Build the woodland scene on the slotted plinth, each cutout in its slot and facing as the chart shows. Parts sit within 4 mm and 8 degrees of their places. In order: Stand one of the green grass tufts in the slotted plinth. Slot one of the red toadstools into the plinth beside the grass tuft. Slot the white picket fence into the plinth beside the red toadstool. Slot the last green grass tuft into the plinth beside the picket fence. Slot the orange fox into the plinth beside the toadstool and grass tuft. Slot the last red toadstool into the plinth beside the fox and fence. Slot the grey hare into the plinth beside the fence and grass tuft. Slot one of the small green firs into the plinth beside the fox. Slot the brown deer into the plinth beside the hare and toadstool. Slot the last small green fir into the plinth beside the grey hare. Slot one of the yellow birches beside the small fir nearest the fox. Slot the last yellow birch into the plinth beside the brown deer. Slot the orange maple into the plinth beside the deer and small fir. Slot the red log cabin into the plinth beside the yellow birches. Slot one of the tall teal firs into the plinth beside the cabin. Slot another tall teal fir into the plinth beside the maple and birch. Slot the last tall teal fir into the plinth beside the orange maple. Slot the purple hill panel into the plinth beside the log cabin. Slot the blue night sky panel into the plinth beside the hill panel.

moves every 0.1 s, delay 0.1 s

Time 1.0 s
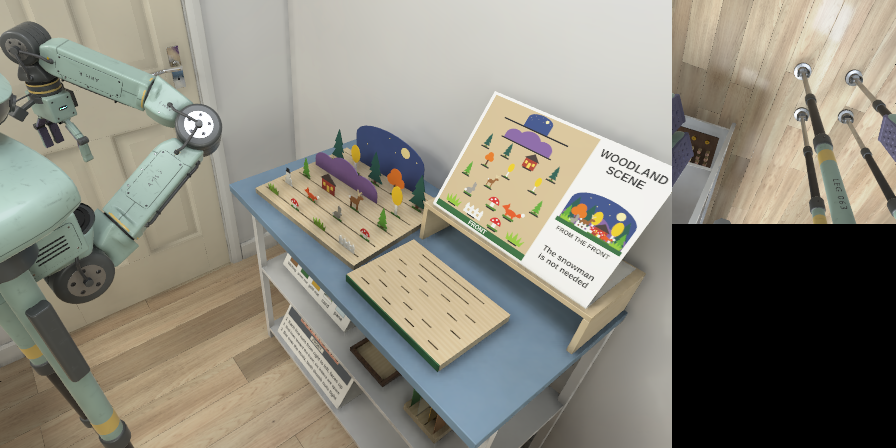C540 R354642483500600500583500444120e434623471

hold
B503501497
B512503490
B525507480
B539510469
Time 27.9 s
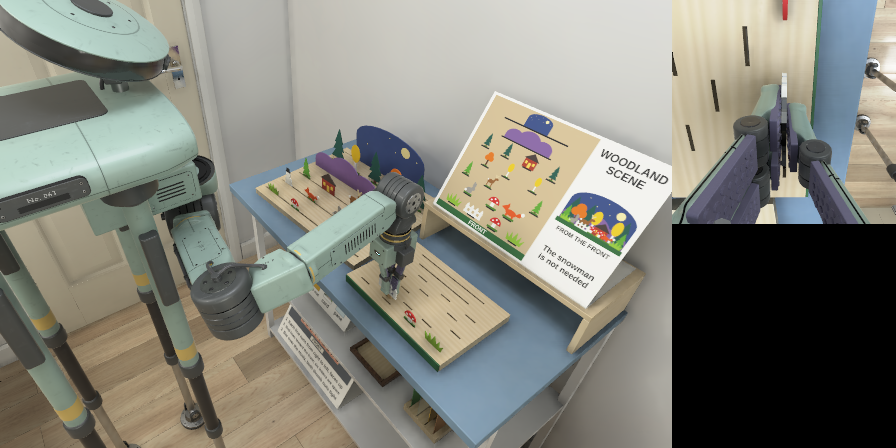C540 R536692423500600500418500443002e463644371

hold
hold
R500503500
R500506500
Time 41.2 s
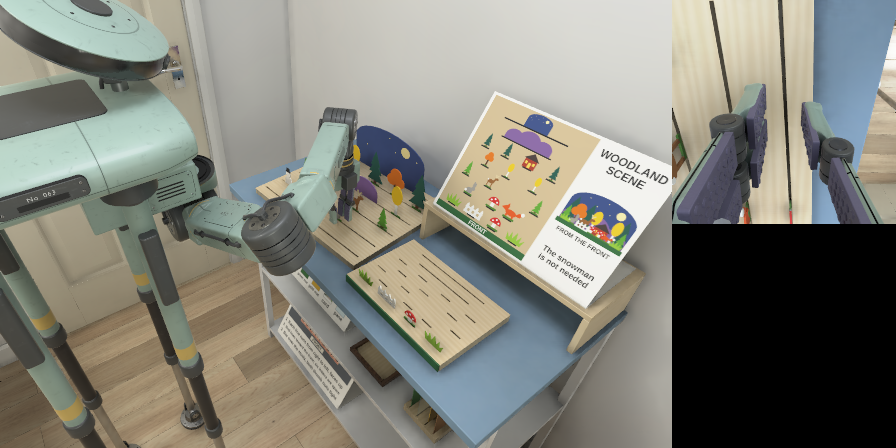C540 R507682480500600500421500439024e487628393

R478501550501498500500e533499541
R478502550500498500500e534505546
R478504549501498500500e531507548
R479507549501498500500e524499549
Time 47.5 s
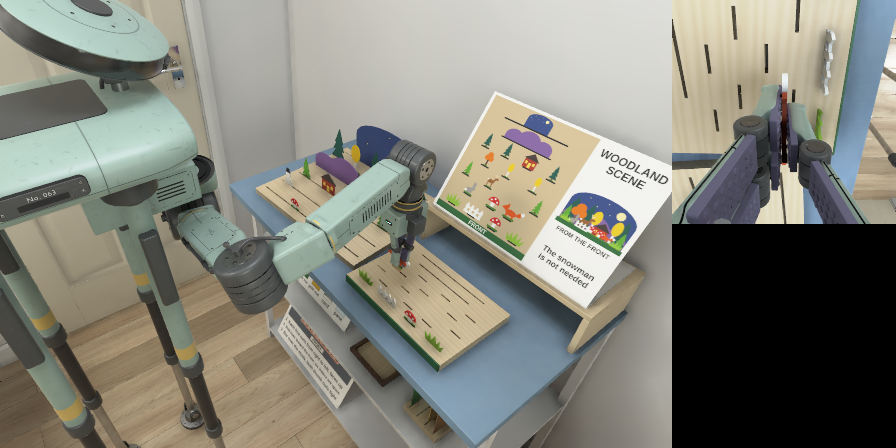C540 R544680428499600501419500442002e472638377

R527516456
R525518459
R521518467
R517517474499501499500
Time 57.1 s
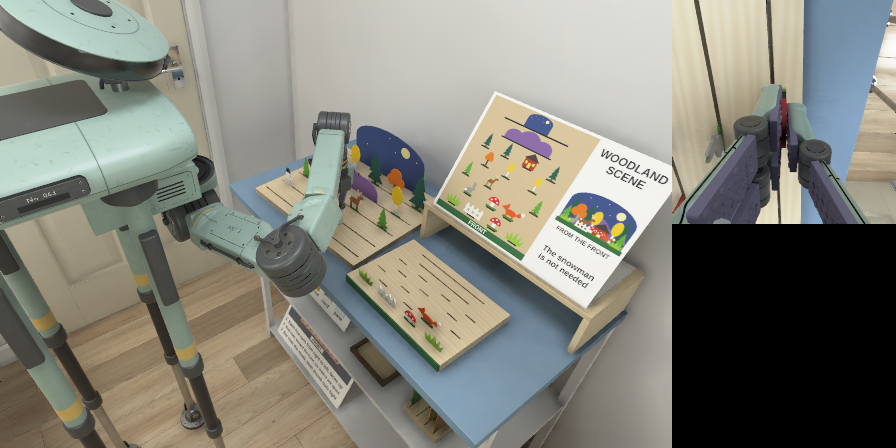C540 R509684471500600500421500438002e484638385

R534499456e475502479
R535500455500502500500e479506482
R534501455e478494487
R534501456499502499500e481492490
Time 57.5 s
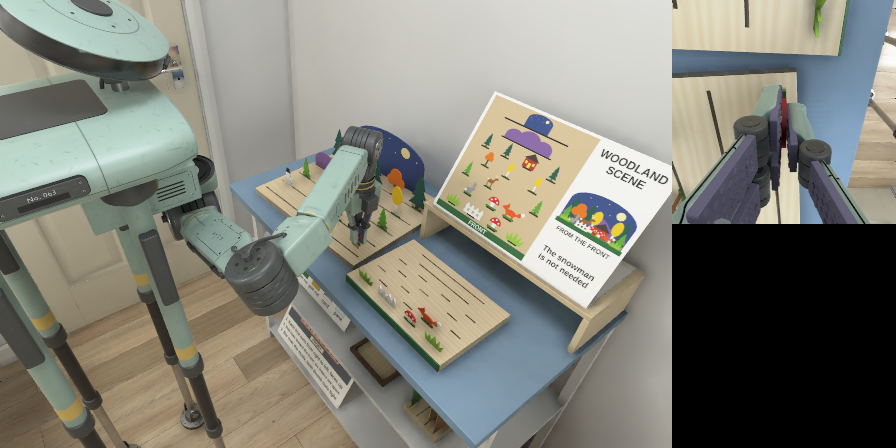C540 R523684452499600501420499440002e473638378

R534502457e487500492
R535504456499501499500
R533506457499501499500
R532507458499501499500
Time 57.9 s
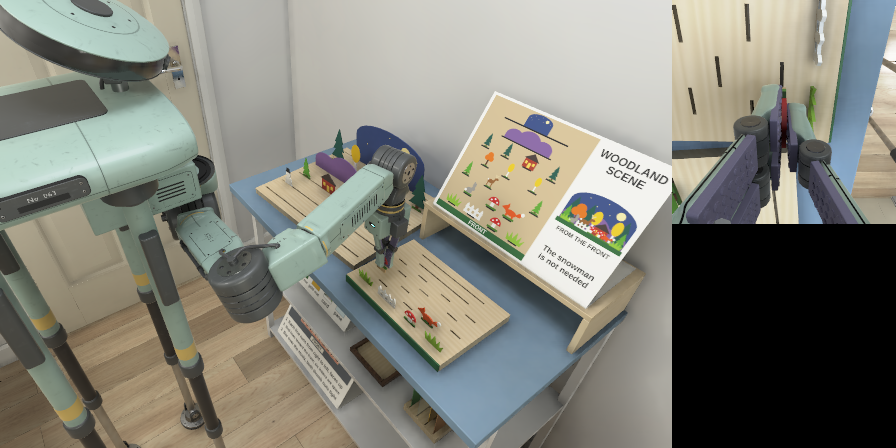C540 R535685436499600501419500442002e470639376

R530510461
R525512469
R518513479499501499500
R509512490
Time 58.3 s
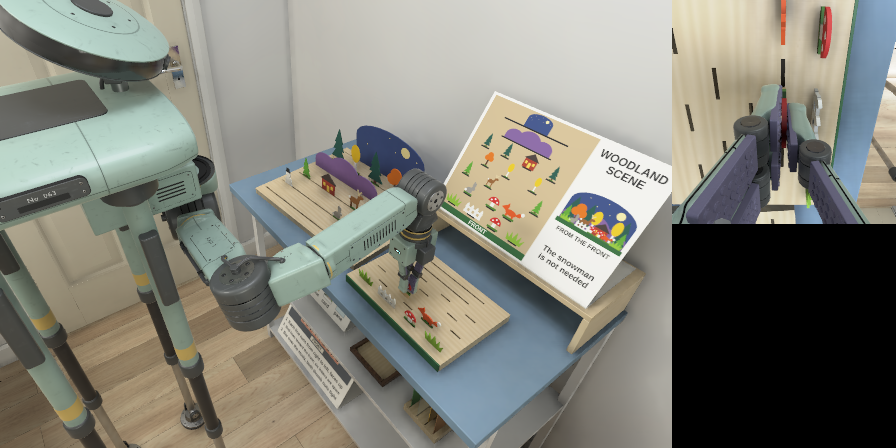C540 R547690420499600500418500443002e470644375

R503509497
R501505500500500500500
hold
R500500501
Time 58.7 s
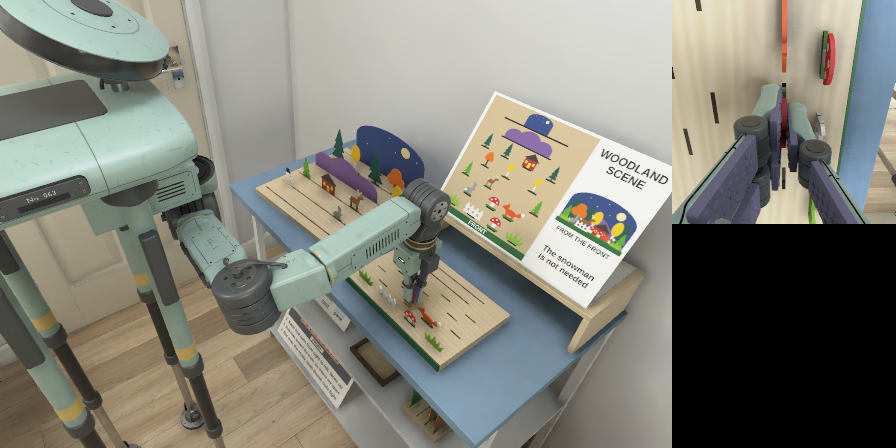C540 R548692419500600500418500443002e470645374

hold
R499501500
R499505500
R499507500
R500507500
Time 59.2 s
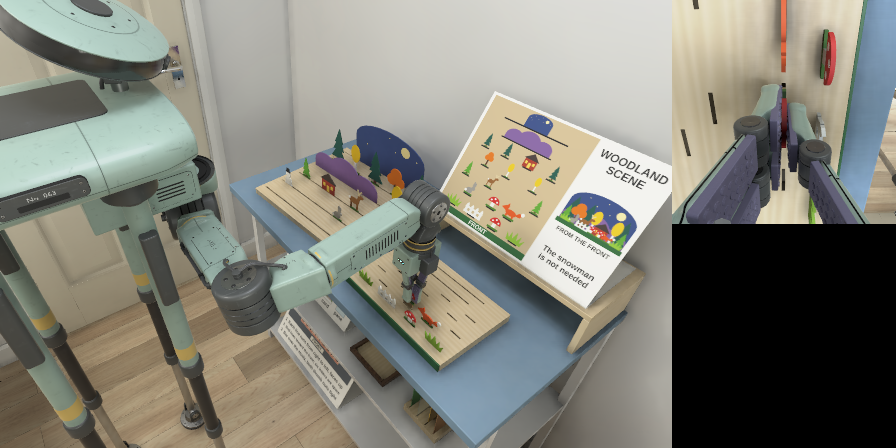C540 R547694419500600500418500443002e470645374

R500505500
hold
hold
hold
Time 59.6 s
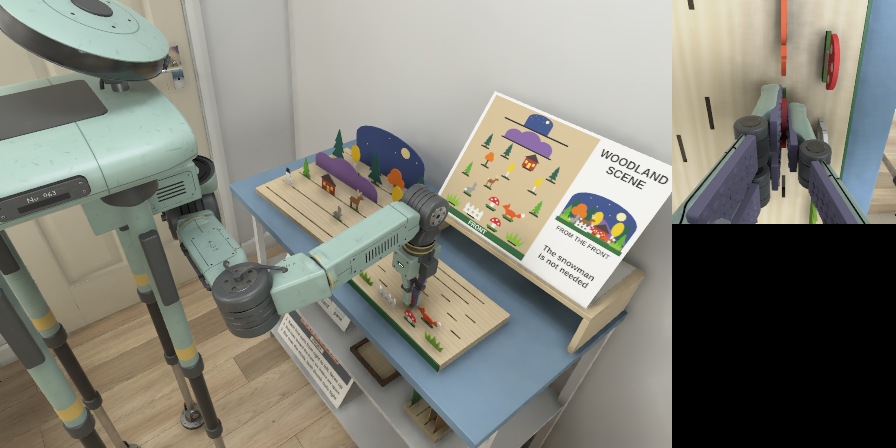C540 R547695419500600500418500443002e470646374

R500504500
R500507500
R500507500
R500503500500500500510
R500501500500500500507
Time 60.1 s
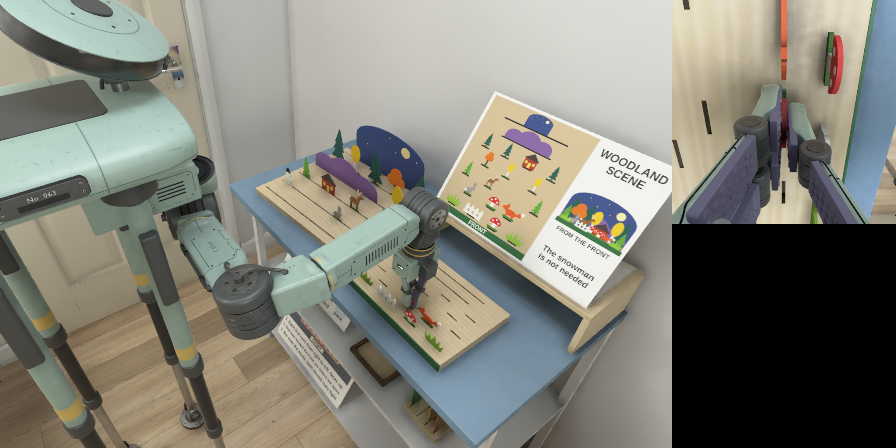C540 R547697419500600500418500443002e470647374

hold
hold
R500498500
R500490500
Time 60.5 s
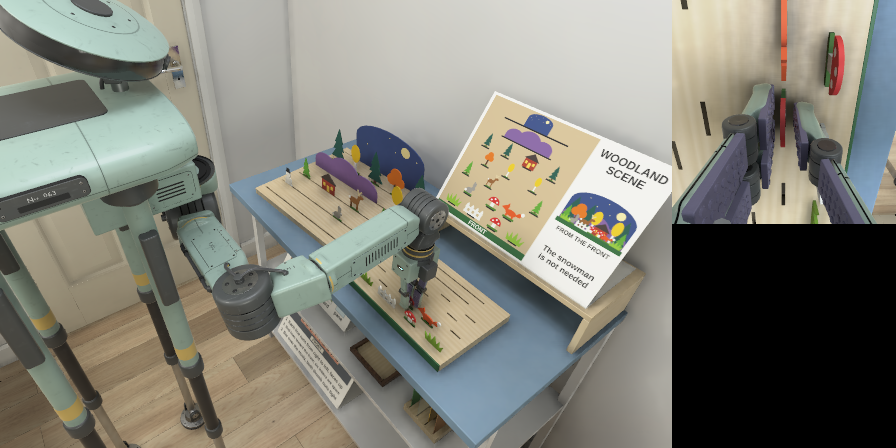C540 R547698419500600500418500443013e470647374

R500481501
R498475506
R494473513
R487476526500499500500
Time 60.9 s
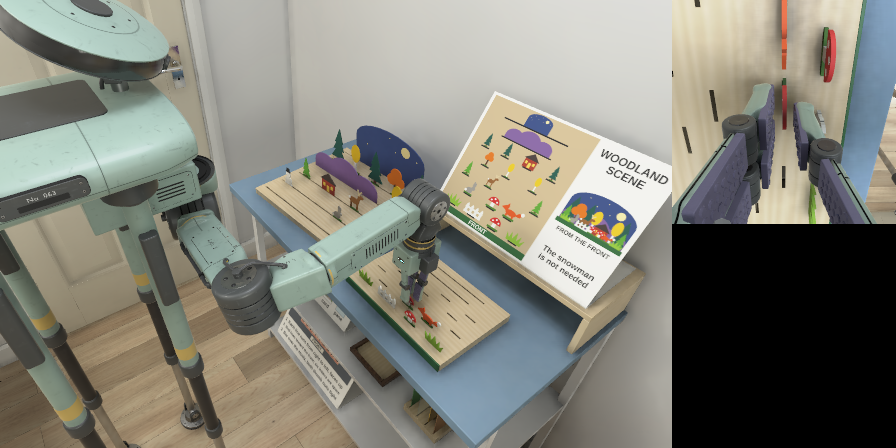C540 R547691420500600500418500443013e470644374

R481481538500499500511
R477487546500499500500
R476490548500498500500
R476493548
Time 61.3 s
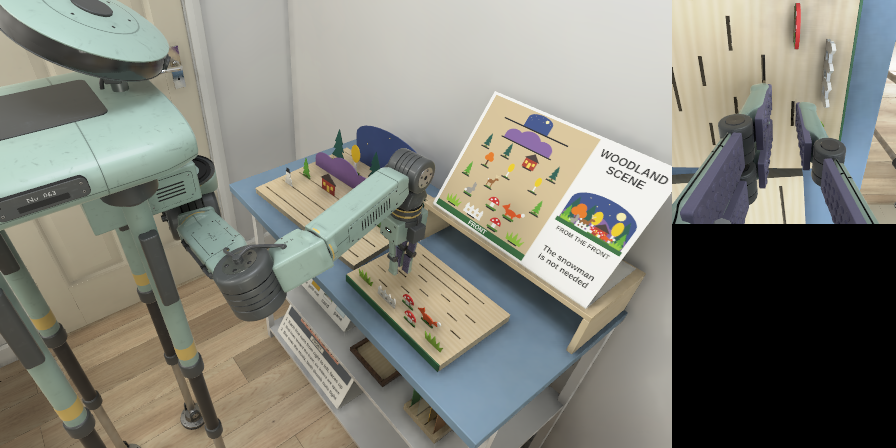C540 R540683434500600500419500442019e472639377

R476494549501498501500
R476496548501498501500
R476497549500498500500
R476499548500498500500
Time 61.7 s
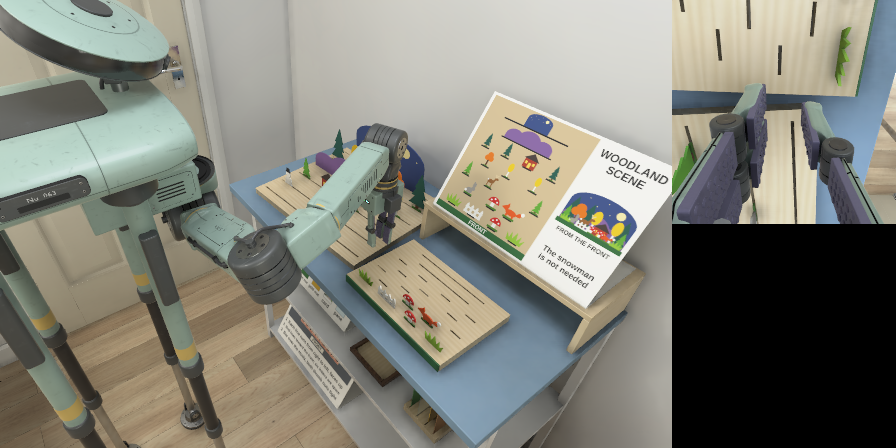C540 R529680457500600500421500439024e480633384

R476500549501498501500
R476501548501498501500e520488525
R476503548501498500500
R476505548
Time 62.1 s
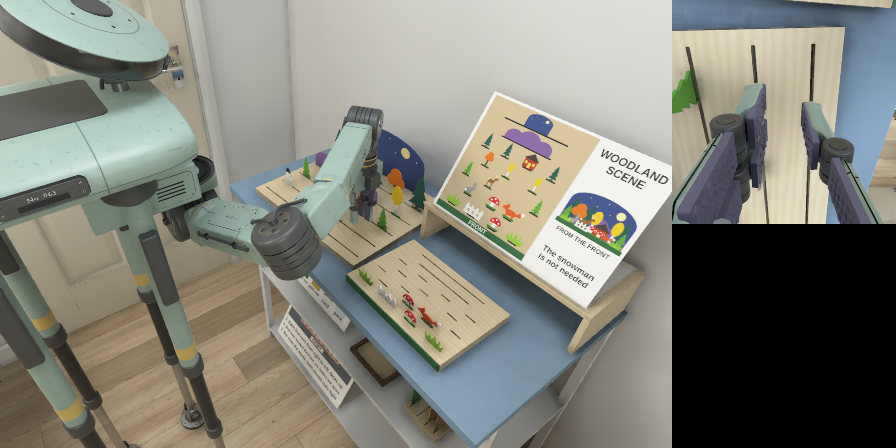C540 R520680477500600500422500437024e489628395

R478507545501499500500e525502531
R481510538e526513529
R486512529501499500500e521514524
R491512518e512508515
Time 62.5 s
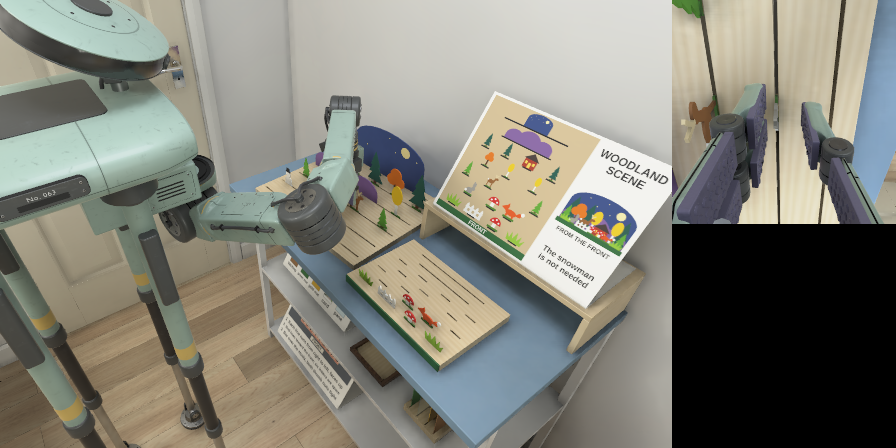C540 R512683493500600500423500436024e497629405

R496510508e505504506
R498506503e502503502
Re500501500
hold
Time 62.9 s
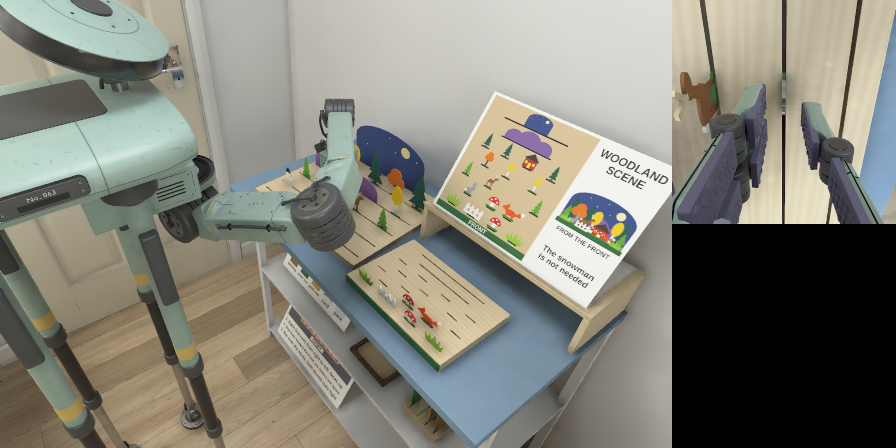C540 R510687499500600500423500436024e501632409

hold
R500509499
R500518500500500501500
R500525500
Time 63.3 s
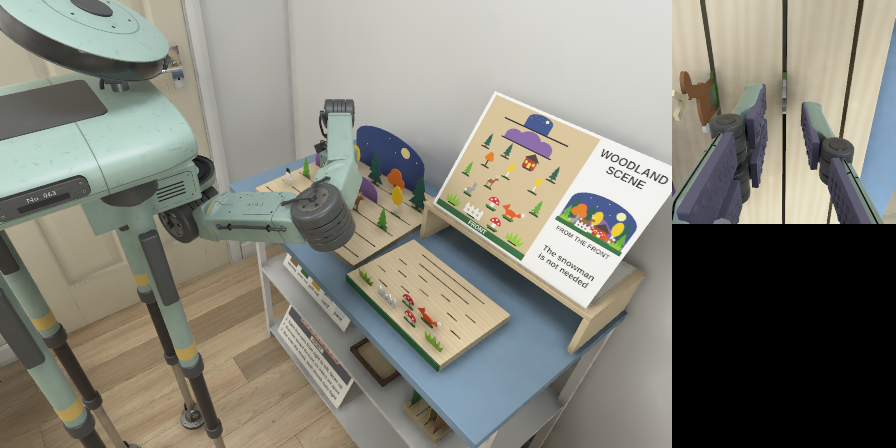C540 R510689498500600500423500436024e501633408

R500526500
R500520500
R500513500
R500505500
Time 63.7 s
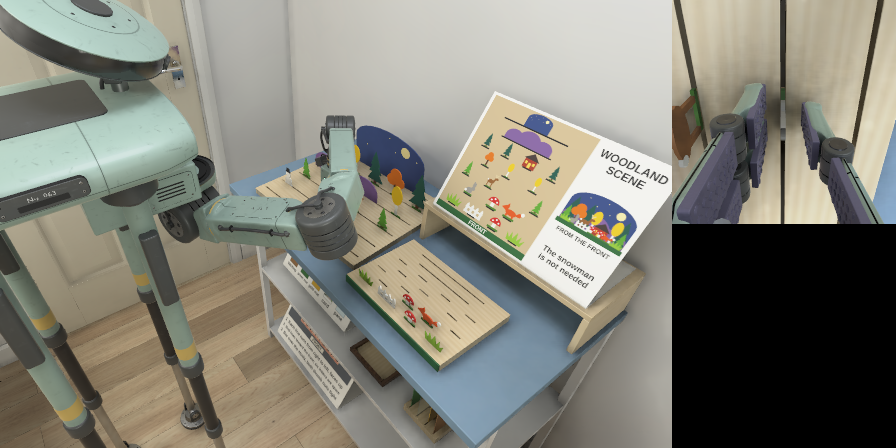C540 R510698498499600500423500436024e502637408

hold
R500500500
R500500500500500500476
hold
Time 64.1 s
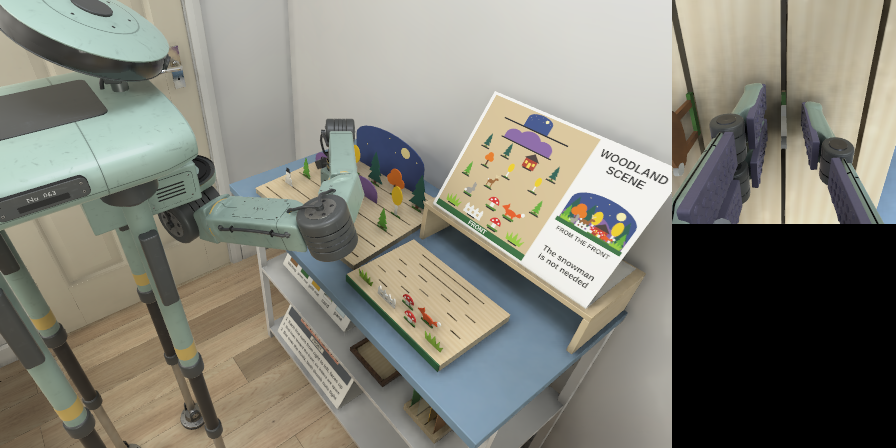C540 R510699498499600500423500436023e502637408

hold
hold
hold
hold
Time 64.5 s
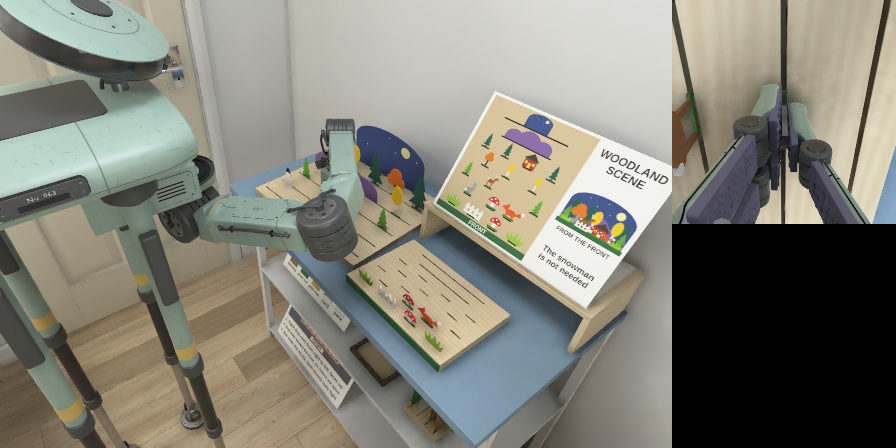C540 R510699498499600500423500436003e502637408

hold
hold
R500495500
R500487500
R500479500
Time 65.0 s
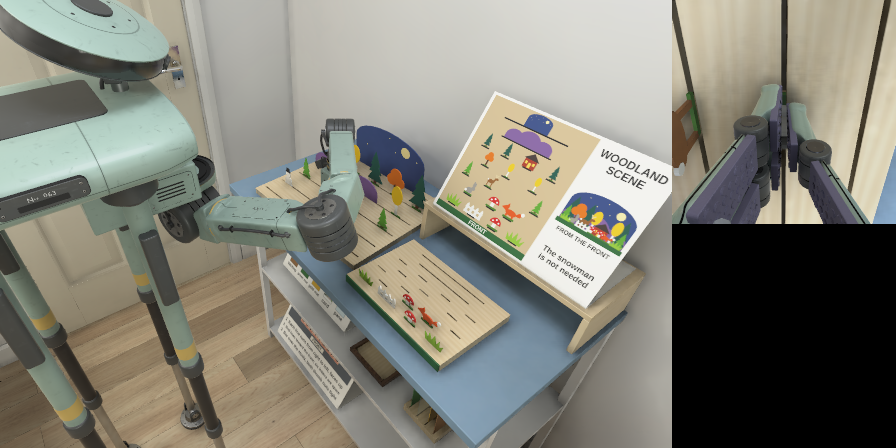C540 R510699498499600500423500436002e502637408

R500476500
R500480500
R500490500
hold
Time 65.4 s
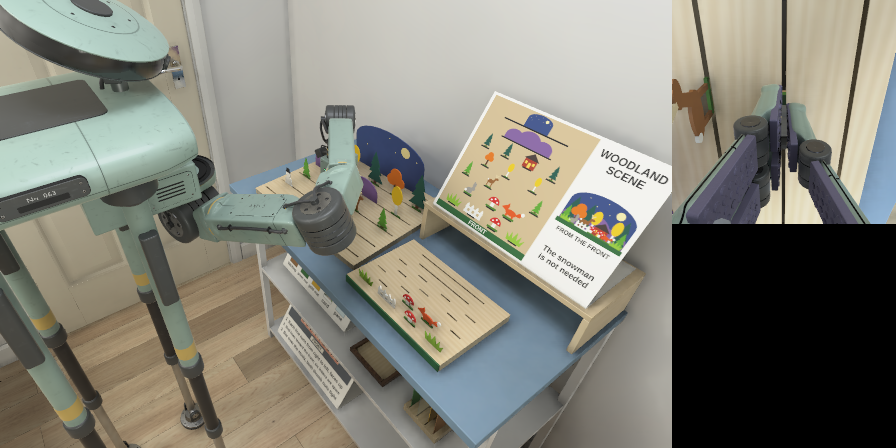C540 R510690498499600500423500436002e501633408

hold
R503493494
R506486486
R512483472500501500500
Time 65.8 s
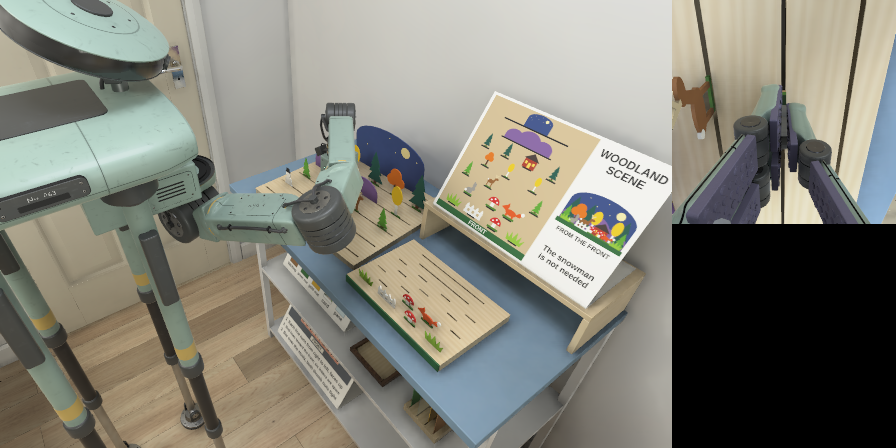C540 R510688498499600500423500436002e501633408

R517486460
R521491452499502500500
R522494449499502500500
R523497448499503500500
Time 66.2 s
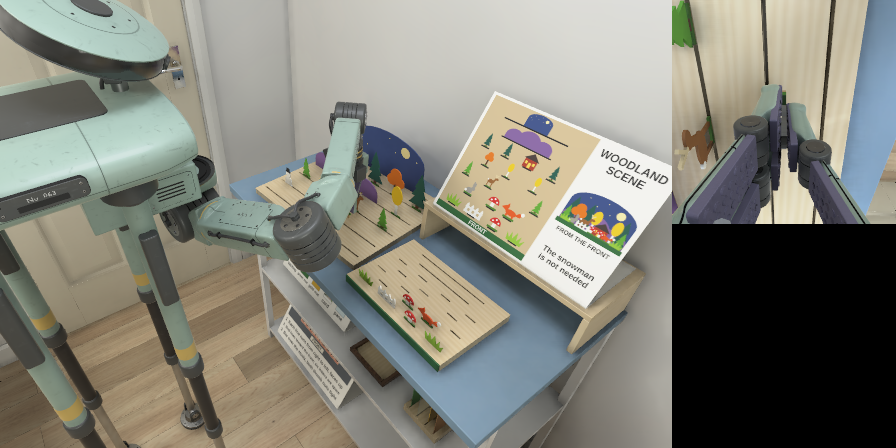C540 R516683483500600501422500437002e492634396

R523500449500503500500
R523503448500503500500
R523505448499503500500e474506476
R522509449e472493481
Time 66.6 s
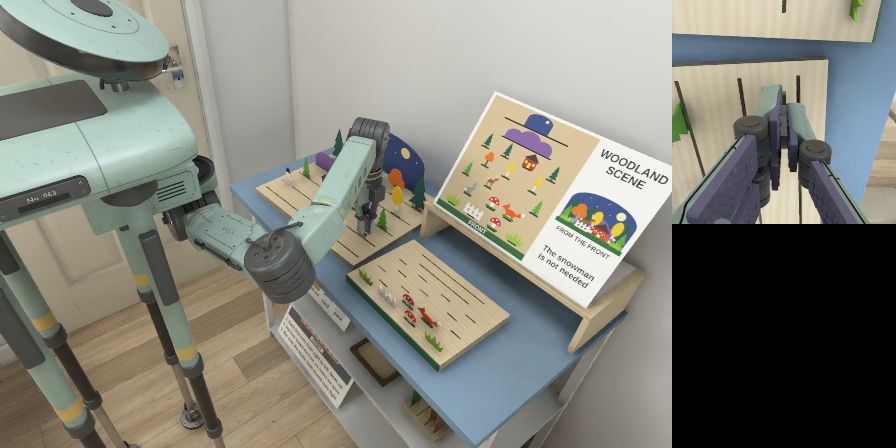C540 R525682461499600501420500440002e482639383

R521512453499502499500e475493485
R518515460
R514516468
R507516482
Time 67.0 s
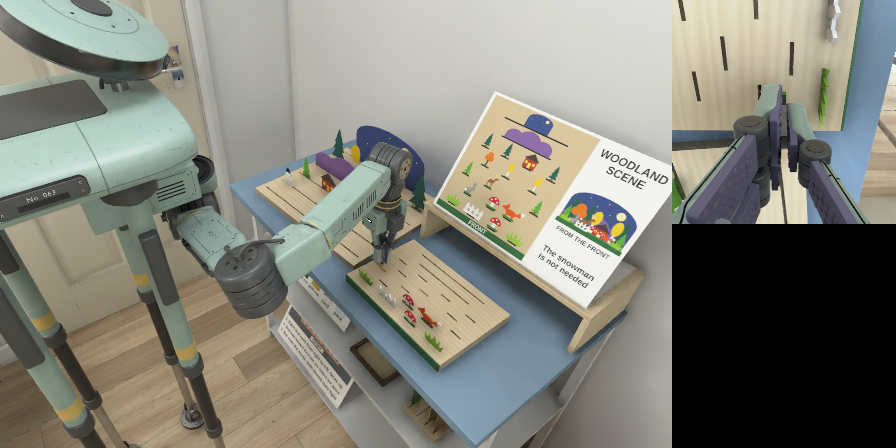C540 R534687441500600501418500442002e471639376

R503513493
R501508499
hold
hold
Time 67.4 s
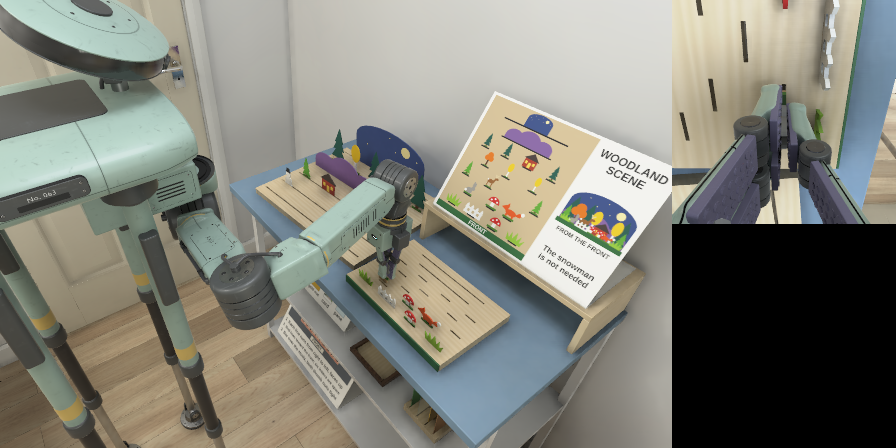C540 R536692436500600500418500442002e470642375

hold
R500503500
R500506500
R500507500
R499506500
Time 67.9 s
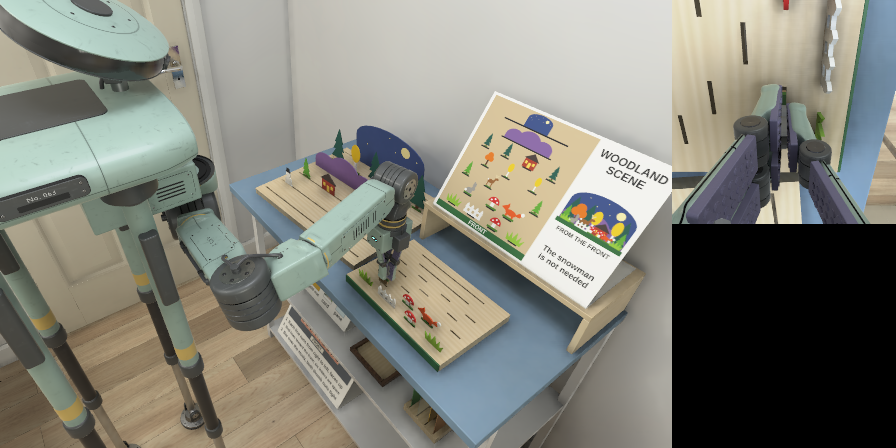C540 R536694436500600500418500442002e470643375

hold
R500502500
hold
hold
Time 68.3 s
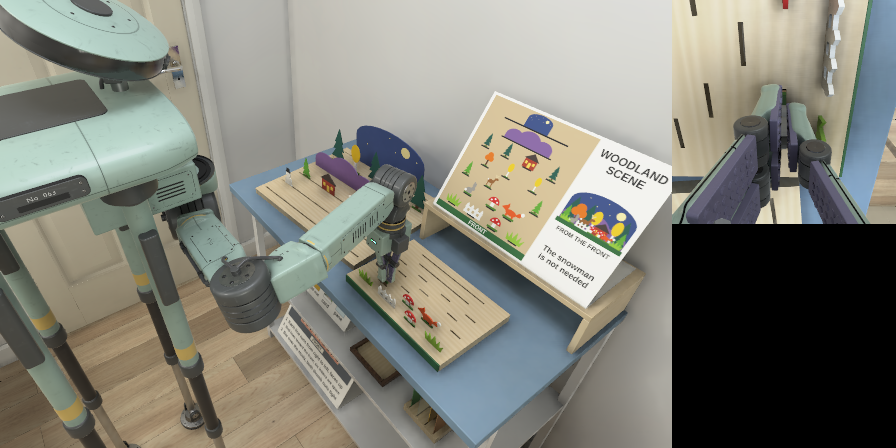C540 R535695436500600500418500442002e470644374

R500504500
R500507500
R500507500
R500504500500500500510
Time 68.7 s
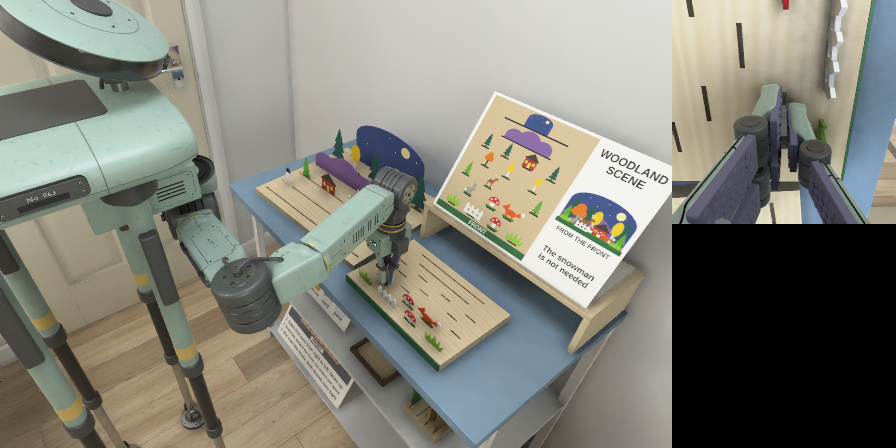C540 R535697436500600500418500442002e470645374

R500501500500500500507
hold
hold
R500498500
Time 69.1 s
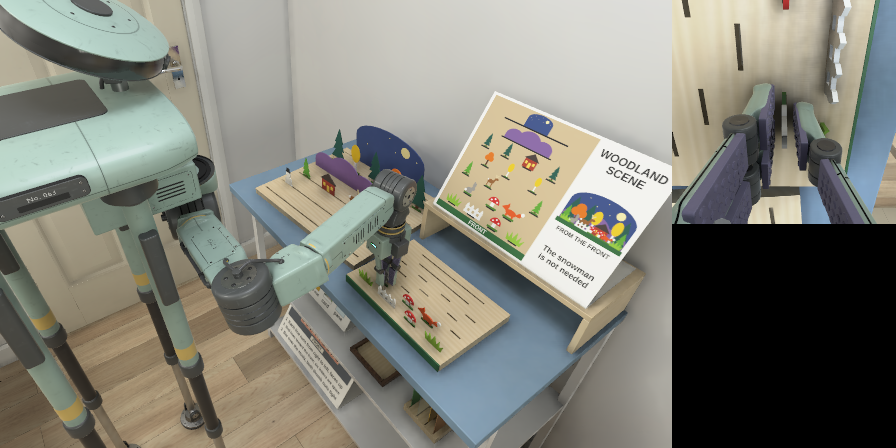C540 R535698436500600500418500442013e470645374

R500490500
R500479500
R500468502
R500463506500500500511
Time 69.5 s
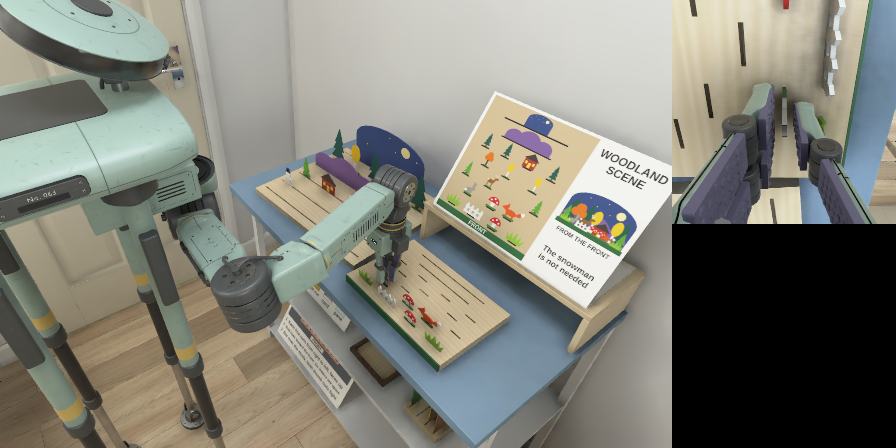C540 R535692436500600500418500442013e470641375

R502465520
R503472536500499500500
R504480548500498501500
R503486553500497501500
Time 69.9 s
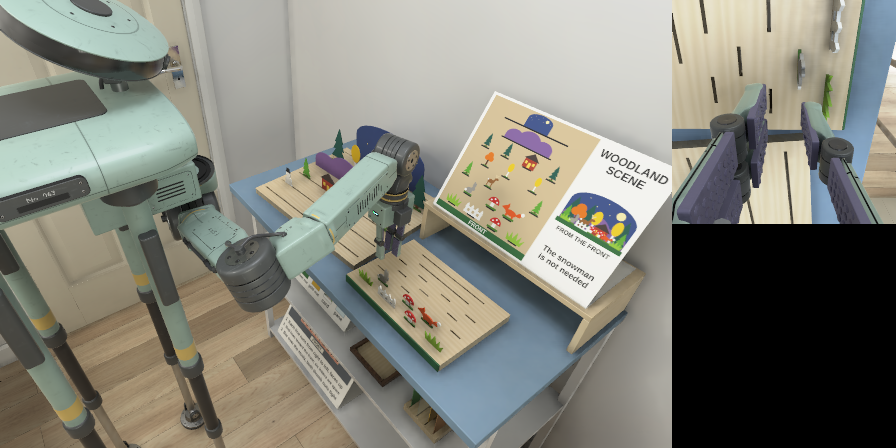C540 R536679444500600500418500442024e475635380

R503491555500497500500
R503495557500496499500
R504501556
R504505553501497500500
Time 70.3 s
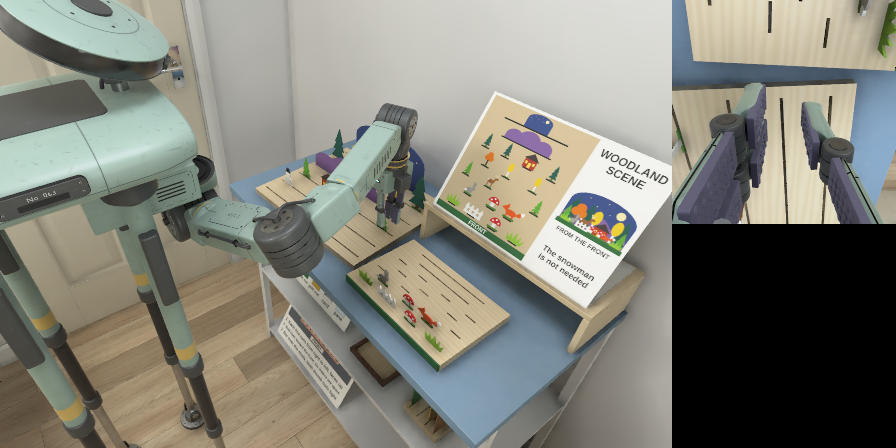C540 R538675467500600500421499438024e488630393

R503509545
R502513534501498500500
R501514521
R500513510
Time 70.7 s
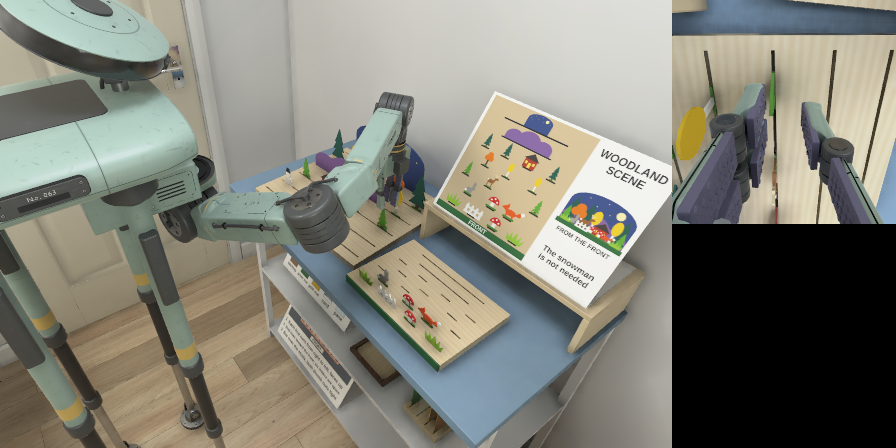C540 R540678486499600500423499436024e499630406

R500507502500500499500
R500502500
hold
hold
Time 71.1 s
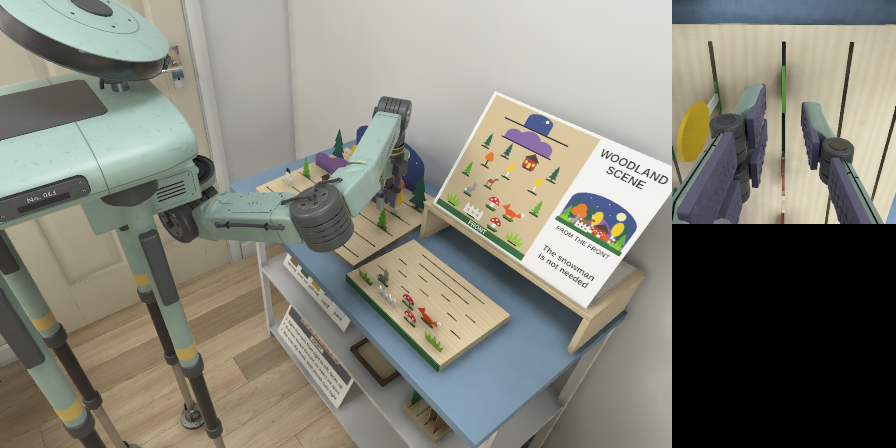C540 R540682488500600500424500436024e500631408

R500510500
R499520501
R499527501
R499528501501500500500
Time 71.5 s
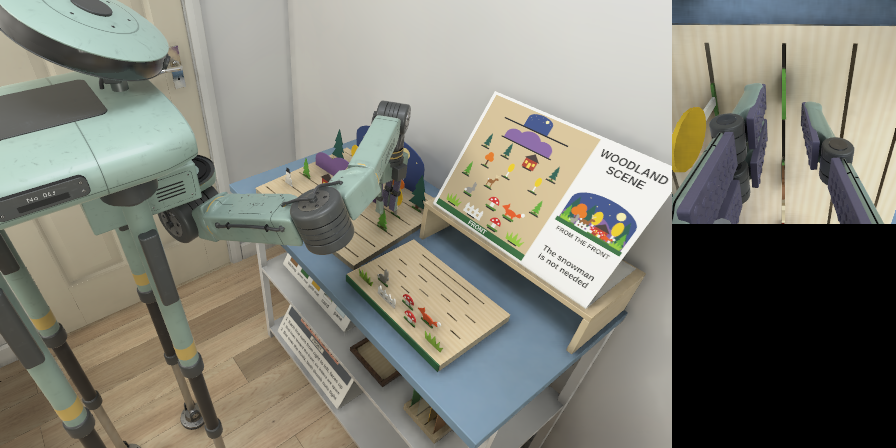C540 R540686488500600500423500436024e500633407

R500522500
R500514500
hold
R500502500
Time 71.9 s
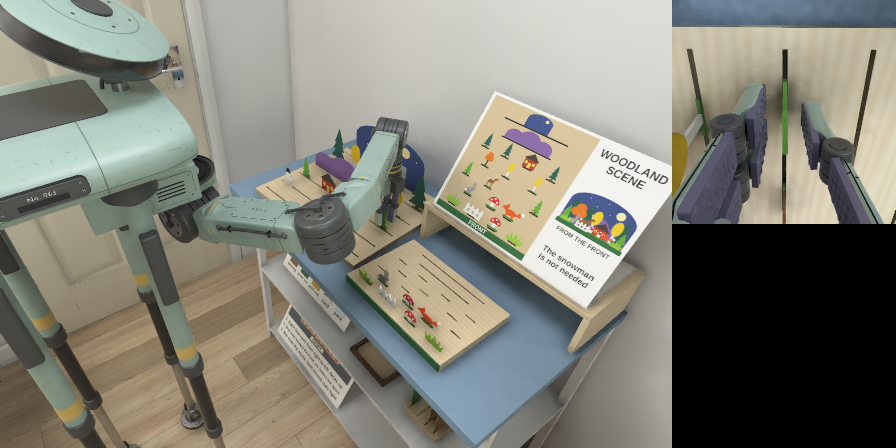C540 R540695488500600500424500436024e501638406

hold
R500500500500500500476
hold
hold
hold
